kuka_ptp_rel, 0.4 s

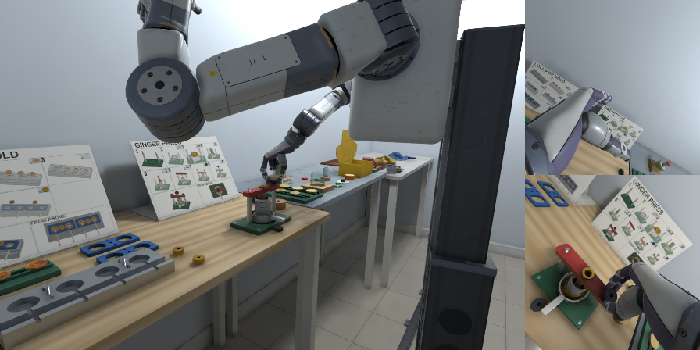R joints 83 60 -118 134 -157 64 -89, 422 -199 145, -1 0 -100, 100 9 -1, 22, tips 16 30 124, 24 65 125, 7 67 125, -10 41 58, -21 41 53. L joints 62 35 -13 117 63 -85 96, 552 138 605, 24 -91 -34, -95 -29 9, 96, tips 15 12 123, 21 -106 124, 4 -106 125, -13 -107 122, -28 -104 102. Torso joints 835. Base. Camera 2 779 368, 42 -89 -19, -90 -43 1

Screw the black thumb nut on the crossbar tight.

R: PTP_REL {A1 -6.91, A2 -14.81, A3 10.19, A4 -6.15, A5 15.85, A6 33.01, A7 38.42}
R: GRIP(6.7)
R: SET_ring({ring_x -0.9, ring_y 0.8, ring_z -0.3})
L: PTP_REL {A1 -0.14, A2 0.05, A3 0.06, A4 0.28, A5 -0.02, A6 -0.02, A7 0.12}
SET_torso({t1 1.0})
